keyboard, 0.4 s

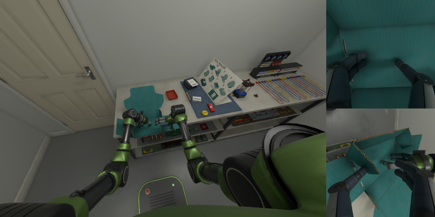R -25 758 433, -75 66 1, -66 -74 -12, 62, tips 0 -40 145, 12 40 147, -12 39 147. L -161 823 459, -4 98 17, 100 3 6, 63, tips 0 41 145, 12 -38 146, -12 -39 147. Base. Head -12 52. Camera 844, 0 79 62, 100 0 0

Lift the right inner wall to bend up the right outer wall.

R> d94 f23 s19 e12 j7 L> z14
